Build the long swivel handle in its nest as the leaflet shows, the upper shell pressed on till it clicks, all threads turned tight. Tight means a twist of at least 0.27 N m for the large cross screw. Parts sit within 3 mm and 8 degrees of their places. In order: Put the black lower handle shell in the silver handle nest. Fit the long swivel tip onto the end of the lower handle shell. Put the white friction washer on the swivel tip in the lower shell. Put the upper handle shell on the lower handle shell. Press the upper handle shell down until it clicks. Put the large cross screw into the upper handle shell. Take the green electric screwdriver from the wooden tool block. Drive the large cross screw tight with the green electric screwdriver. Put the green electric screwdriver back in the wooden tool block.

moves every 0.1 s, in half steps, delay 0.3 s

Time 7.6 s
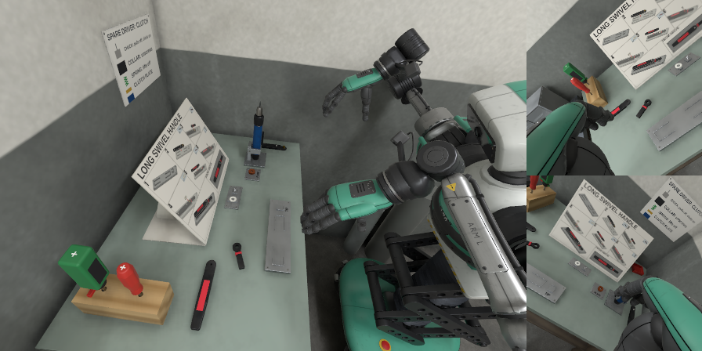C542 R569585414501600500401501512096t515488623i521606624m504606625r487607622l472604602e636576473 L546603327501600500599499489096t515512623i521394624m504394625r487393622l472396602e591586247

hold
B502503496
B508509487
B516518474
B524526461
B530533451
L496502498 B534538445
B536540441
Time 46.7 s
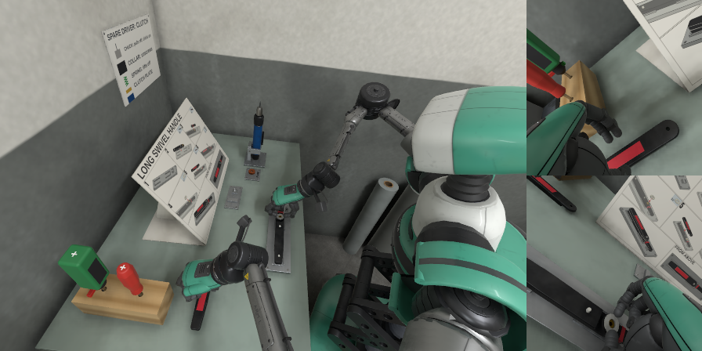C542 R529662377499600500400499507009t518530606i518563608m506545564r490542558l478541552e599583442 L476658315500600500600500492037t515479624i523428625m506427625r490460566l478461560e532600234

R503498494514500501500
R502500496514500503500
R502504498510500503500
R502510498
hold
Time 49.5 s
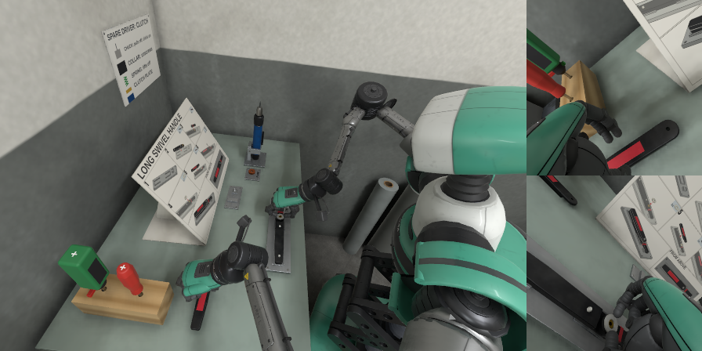C542 R529662377497599513400496508009t517529606i518563608m506544567r490541559l479540554e594582438 L476658315500600500600500492037t515479624i523428625m506427625r490460566l478461560e532600234

R500502500506500501500
R500502500504500500500
hold
R500500500500500500500
hold
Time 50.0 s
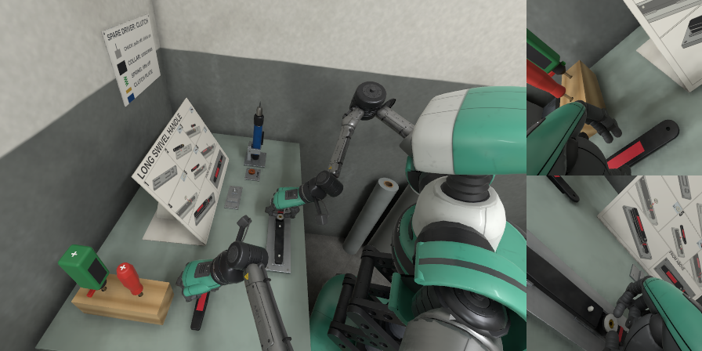C542 R529662377497598517400496508009t517529606i518563608m506544567r490541560l479540554e592582437 L476658315500600500600500492037t515479624i523428625m506427625r490460566l478461560e532600234

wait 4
Rt500501500i500498499
Rt500501500i500499500
Rt500499500i500501500
Rt500498500i500502500
Rt500497500i500503500
R500498500t500497500i500504500
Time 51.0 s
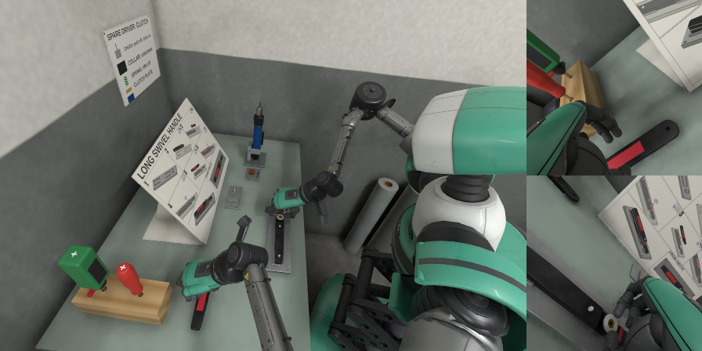C542 R529662377497598518400496508009t517529607i518563608m506544567r490541560l479540554e592582437 L476658315500600500600500492037t515479624i523428625m506427625r490460566l478461560e532600234

Rt500497500
Ri500503500m500500501r500500501l500500501
Rt500501500i499501500m500500504r500500502l500500502
Rm500500505r500500503
Rm500500504r500500503l500500502
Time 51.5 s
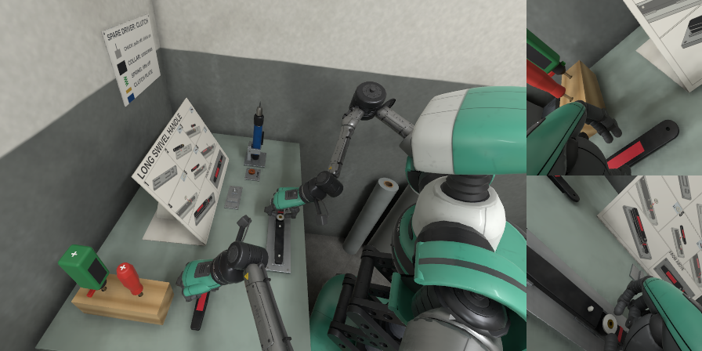C542 R529662377497598518400496508015t517526606i518567608m506544567r490541560l479540554e592582437 L476658315500600500600500492037t515479624i523428625m506427625r490460566l478461560e532600234

Rm500500503
Rr500500502l500500502
Rr500500502
hold
R500496500r500499501 L500504500
R502486498r500499501l501499501 L502516502
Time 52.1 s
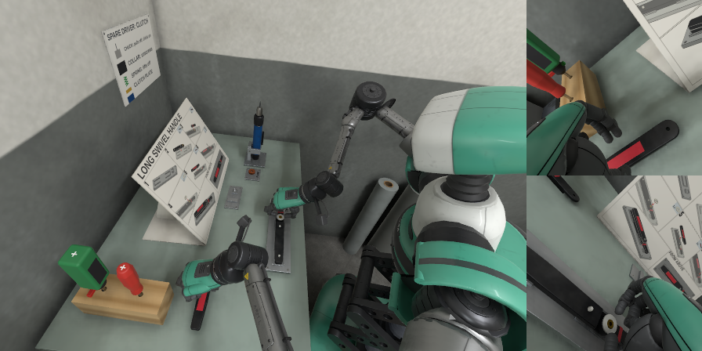C542 R529662377497598518400496508014t517527606i517568608m506544574r490541564l478540558e592582437 L476658315500600500600500492037t515479624i523428625m506427625r490460566l478461560e532600234

R502474498t501500500 L502524504
R500464498 L502524502
R500464498 L500518500
R500478498 L500514500
L500508500
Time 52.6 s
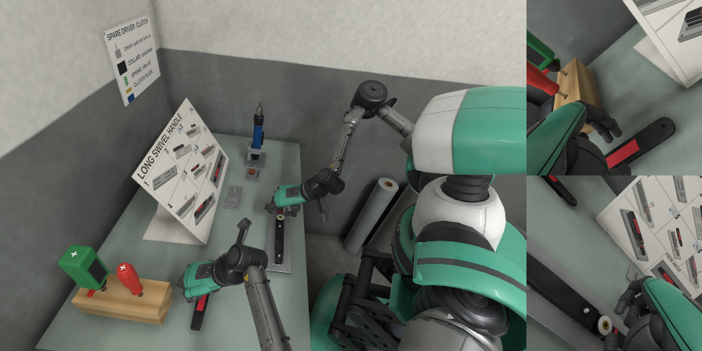C542 R529658377497598518400496508014t517527606i517568608m506544574r490540566l479539559e593580437 L476662316500600500600500492037t515479624i523428625m506427625r490460566l478461560e532601234

L500504500
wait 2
Lt500496500i500504500m500503500
Lm500504500
Lt500495500i500504500m500504500
Lt500496500i500504500m500504500
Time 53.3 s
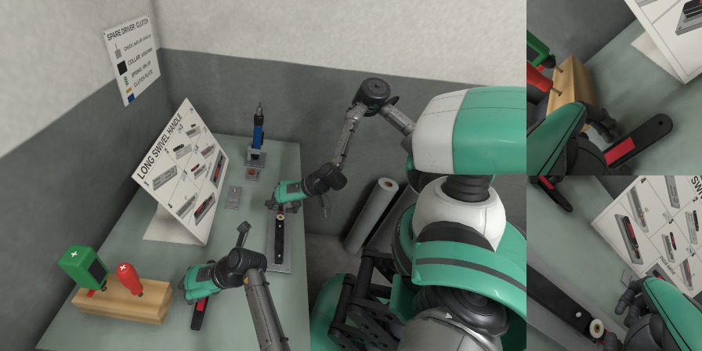C542 R529655376497598518400496508014t517527606i517568608m506544574r490540566l479539559e594578437 L476665316500600500600500492036t515479624i523429625m506428625r490460566l478461560e531601234

Lt500496500i500504500m500504500
Lt500495500i500504500m500504500
Lt500498500i500505500m500504500
Lt500496499i500501500m500501500
Lt501486496i499505498m500504498r500500498l501500498
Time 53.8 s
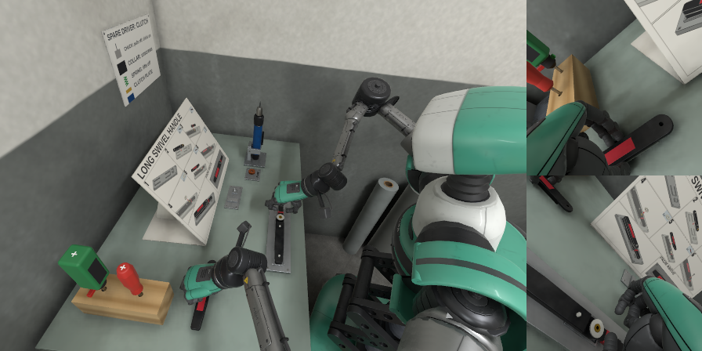C542 R529655376497598518400496508014t517527606i517568608m506544574r490540566l479539559e594578437 L477664316500600500600500492027t515476625i524434625m506434625r490460566l478461560e531601234

Lt502476493i499509497m500508496r500500497l501500497
Lt502474491i498512496m500511495r500500497
Lt502475492r500500497l501500497
Li498513496m499512496r500500497
Lr500500497l500500498
Lr500500497l500500498
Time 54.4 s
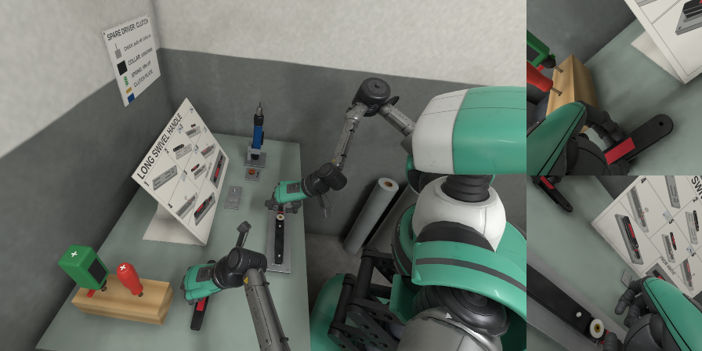C542 R529655376497598518400496508014t517527606i517568608m506544574r490540566l479539559e594578437 L477665316500600500600500492023t515473624i523435625m507435625r490460563l479461557e531601234

R496496504500502500500t500504500i500495500
R485488511500508500500t500502499i500497499 Lm500511495r500499497l500499498
R470484523502516500500t499500500i500499500e493492491
R448488537502526502500t500499500i500499500e483496484
R431496552502538504500t500501500i500496499m500500499r500500499l500500499e472502475 L502494500r499499499l500499499
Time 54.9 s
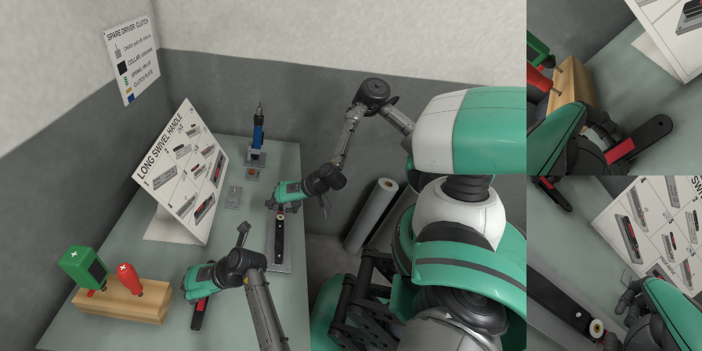C542 R528654377497598518400496508013t518527606i517567608m506544574r490540566l479539559e594578437 L476664316500600500600500492022t515473624i523436625m506436625r490460559l479461554e531601234

R416500562502550504500t500503500i500498500m500500501r500500501l500500501e461508466 L506476505
R407498570503558506500i500498499m499500500r500500499l500500501 L519460516
R407500570505560509500t500501500i500501500m500500501r500500501 L547464537r500499499l500499499
R411502568505554509500 L571472557
R422506559503544506500e457526450 L590480573
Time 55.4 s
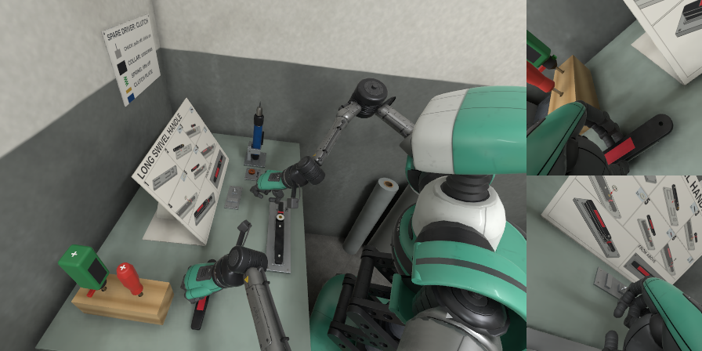C542 R511652390502598519409494541008t517530606i518563608m506543574r490540566l479539559e586579430 L477661317500600500600500492023t515473624i523436625m506436625r490458557l478459552e531600235

R439512546501532506500e464524456 L597482579
R465522529502518504500 L601484582e448496577
R487528513502508502500 L601484582e447496593
R496516504r500500499 L601484580e452498608
L595486575e459502615
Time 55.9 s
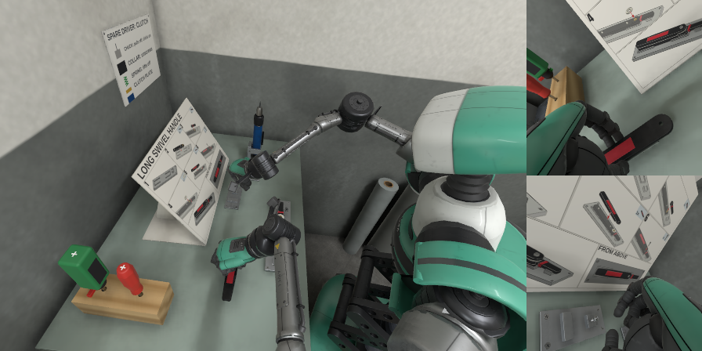C542 R491654404506598520432489573008t517531606i518564607m506543574r490540567l478539560e576585419 L496655332500600500600500492022t515473624i523436625m506436625r490458556l478458551e524601244

L584488568500502500500e472500610
L569500555e483490593
L541516534e492486560
L519522516e497496530
L506514505
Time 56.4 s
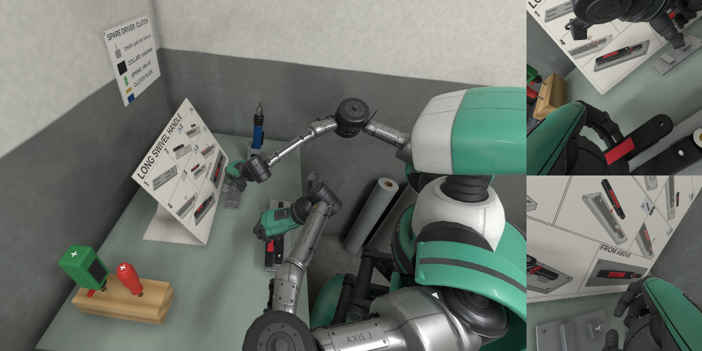C542 R490658406506598521435488575008t517530606i518564607m506543575r490540566l478539560e575588418 L521652352499600500600501491022t515473624i523436625m506436625r490458556l478458551e512601271

L502504500
hold
hold
hold
L500502504500498500500
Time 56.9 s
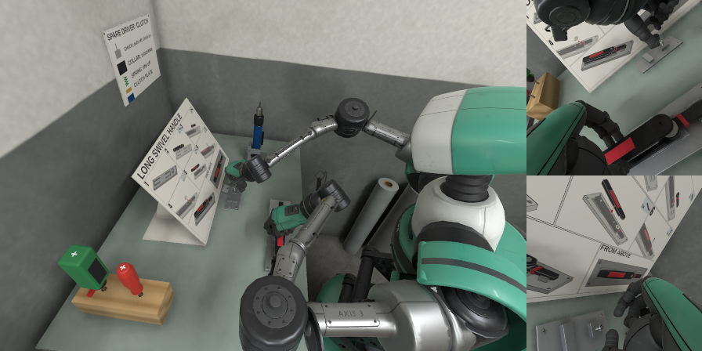C542 R489658406506598521435488575008t517530606i518564607m506543575r490540566l478539560e575588418 L527655357500600500600500491022t515473624i523436625m506436625r490458556l478458551e511599280

L501506508
L503508506
L502508502
hold
hold
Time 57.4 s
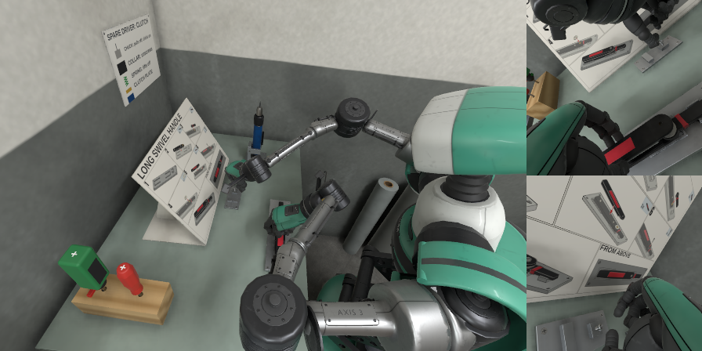C542 R490658406506598521435488575008t517530606i518564607m506543574r490540566l478539560e575588418 L527656358500600500600500492022t515473624i523436625m506436625r490458556l478458551e511600281

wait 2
L502500500
L500502500
L498504500
L498502498
L500502498
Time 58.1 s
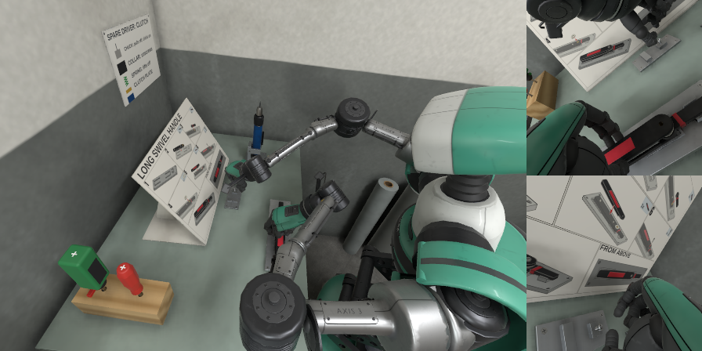C542 R490658406506598521435488575008t517530606i518564607m506543575r490540566l478539560e575588418 L527657358500600500600500492022t515473624i523436625m506436625r490458556l478458551e511601282

hold
L502502500
L500504500
L500506500
hold
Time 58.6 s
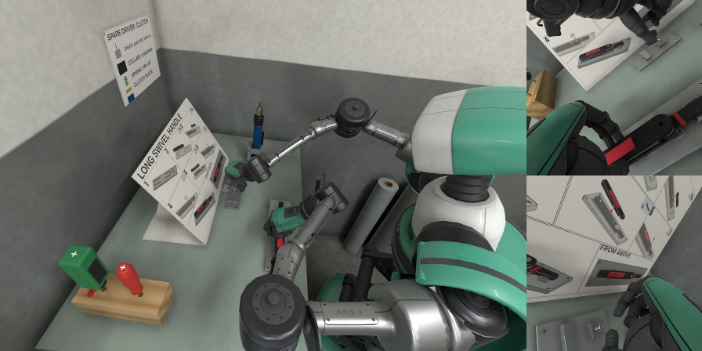C542 R490658406506598521435488575008t517530606i518564607m506543574r490540566l478539560e575588418 L527658358500600500600500492022t515473624i523436625m506436625r490458556l478458551e511601281

hold
L502502500t502481494i499509497m499509496
Lt501493499i500503499m500503499
Lt500501500i500499500m500499500
Lt500501500i500499500
Lt500502500i500498500m500498500
Lt500502500i500498500m500498500
Lt500504500i500496500m500496500
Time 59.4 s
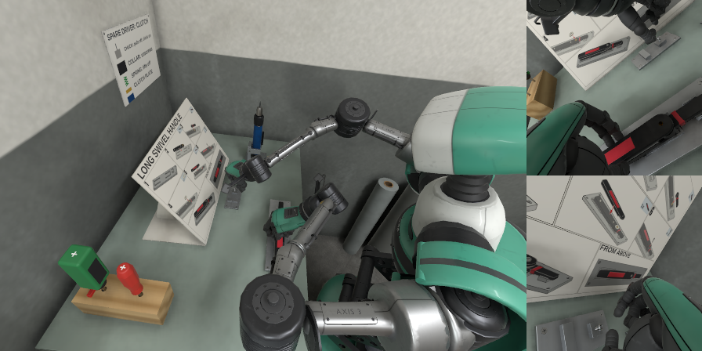C542 R490658406506598521435488575008t517530606i518564607m506543575r490540566l478539560e575588418 L527659358500600500600500492026t515475624i524434625m506434625r490458556l478458551e511601281

Lt500502500r500500501l500500501
Lr500500503l500502504
Li500499500r500501503l500501503
Lr500502507l501502505
L500498500m500499500l500500503
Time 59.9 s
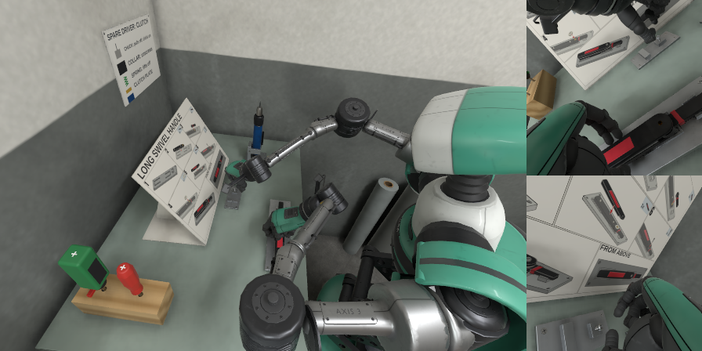C542 R490658406506598521435488575008t517530606i518564607m506543575r490540566l478539560e575588418 L527659358500600500600500492033t515478624i524430625m506430625r490458557l478459552e511602281

L500496500r500500504l500500503
L500490500r500500502
L500484498r500500502l501500501
L500482498l501500501
L500484500
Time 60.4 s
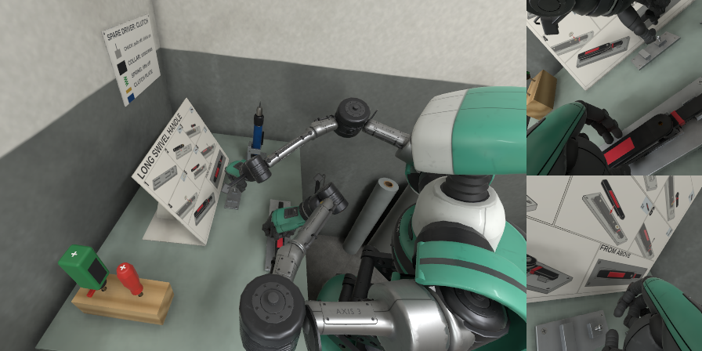C542 R490658406506598521435488575008t517530606i518564607m506543575r490540566l478539560e575588418 L527659358500600500600500492034t515478624i524429625m506429625r490459564l478460557e511601281

Ll500501501
hold
hold
Lt500495500i500505500m500504500
hold
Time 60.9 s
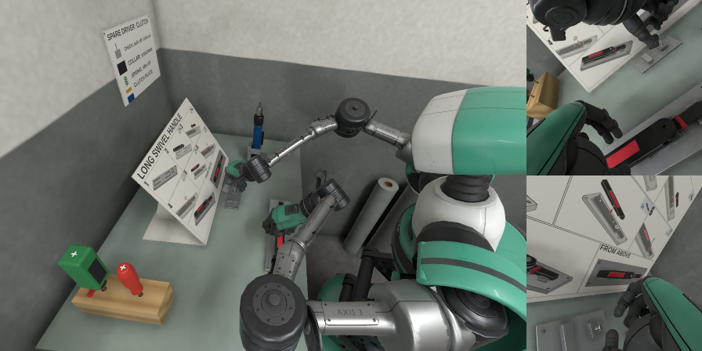C542 R490658406506598521435488575008t517530606i518564607m506543575r490540566l478539560e575588418 L527655358500600500600500492034t515478624i524429625m506429625r490460566l478461559e511600281

Lt500495500i500505500m500504500
Lt500496500i500505500m500504500
Lt500496500i500505500m500504500
Lt500496500i500505500m500504500
Lt500496500i500505500m500504500
Lt500496500i500505500m500504500
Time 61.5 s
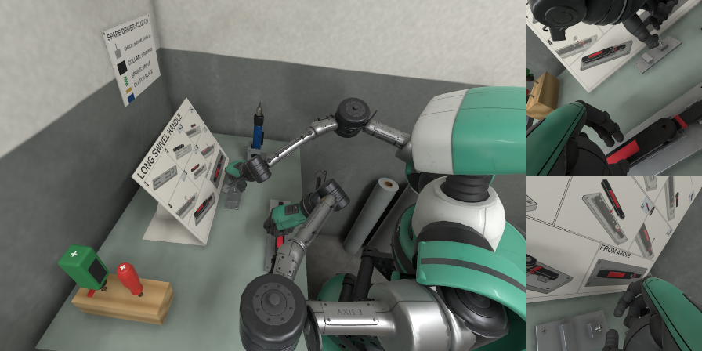C542 R490658406506598521435488575008t517530606i518564607m506543575r490540566l478539560e575588418 L527655358500600500600500492020t515471624i524438625m506435625r490460566l478461559e511600281

Lt500496500m500504500
Lt500496500m500504500
Lt500496499i499503499m500502499l501500500
Lt501486495i499507497m500506497r500500498l501500498
Lt500498500i500501500m500501500r500501500l501500500
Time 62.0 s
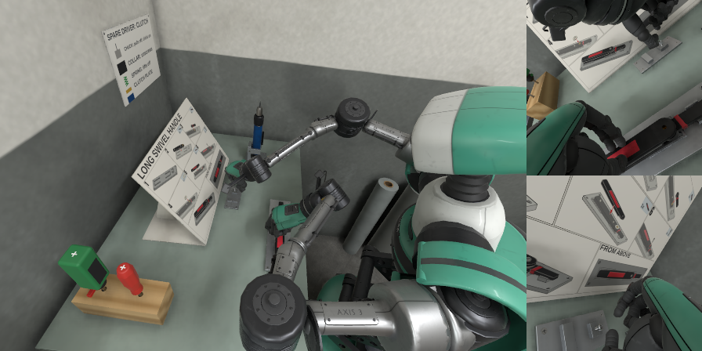C542 R490658406506598521435488575008t517530606i518564607m506543574r490540566l478539560e575588418 L527655358500600500600500492007t515465624i524444625m506442625r490460566l478461559e511600281

Lt501493498i500502499m500503499r500500499l500500499
Lt501493497i499503499m500503499r500500497l500500497
Lt499505502i500497501m500499502r500500501l500500501
L500500500r500500502l500500502
L500506500r500500502l500500502
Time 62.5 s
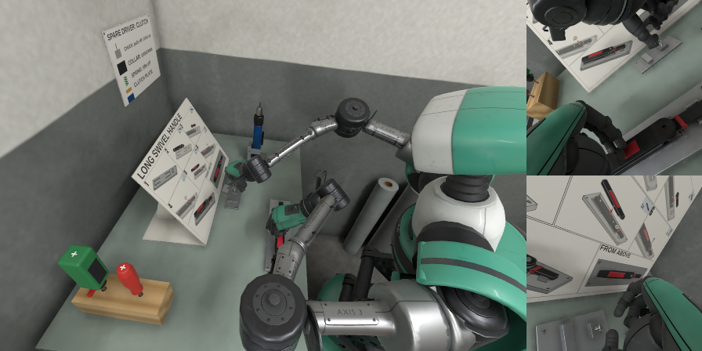C542 R490658406506598521435488575008t517530606i518564607m506543575r490540566l478539560e575588418 L527655358500600500600500492000t516457622i523447624m506446623r490460565l479461558e511600281

L502510500m500499500l500500501
L502512500
L500516500t501501500
L500520498
L498524498
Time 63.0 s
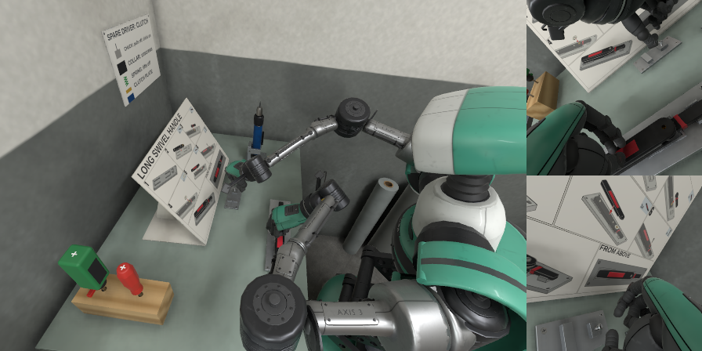C542 R490658406506598521435488575008t517530606i518564607m506543575r490540566l478539560e575588418 L527656358499600500600501492003t514461624i523444625m506444625r490460566l478461559e511600281

L498528498t502502501e500504502
L498534498t502502501
L500536500t503503501i501499500
R496504502 L498502502498500500500
L498502500
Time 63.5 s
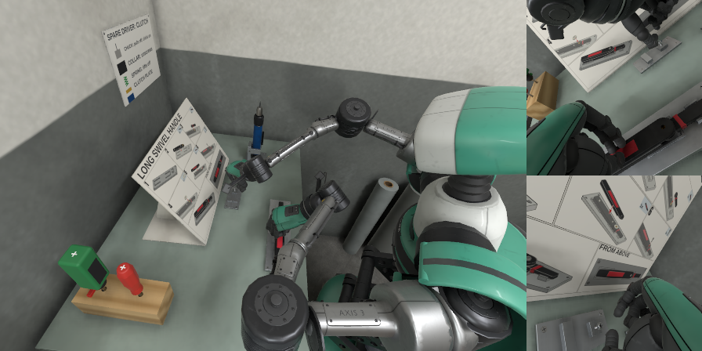C542 R490658405505598521435488575008t517530606i518564607m506543574r490540566l478539560e575588418 L527656358499600501600501492003t514461624i523444625m506444625r490460566l478461559e511600281

Lt502503501
hold
Lt501500500
hold
L500500500t500501501
